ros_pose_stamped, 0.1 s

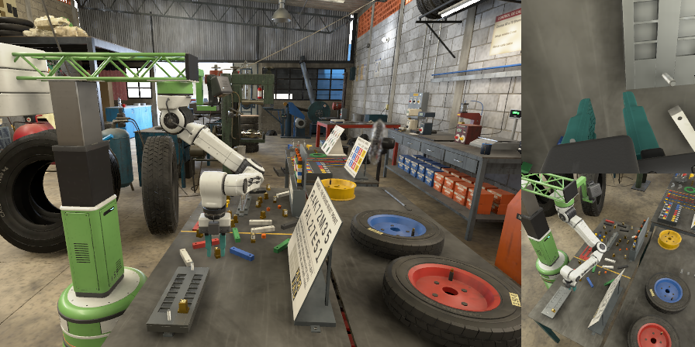R 557 -385 100, 1 -1 -100, -99 -10 -1, 32. Base. Camera 742 -1265 588, -5 97 -25, 100 5 1
pose: {position: {x: 0.5572, y: -0.3847, z: 0.1001}, orientation: {x: 0.742, y: -0.670, z: 0.007, w: 0.002}}
gripper: {position: 0.0324}
base: {forward: 0.0000, left: 0.0000, turn_left: 0.000}

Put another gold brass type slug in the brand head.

pose: {position: {x: 0.5668, y: -0.3193, z: 0.0977}, orientation: {x: 0.754, y: -0.657, z: 0.001, w: -0.001}}
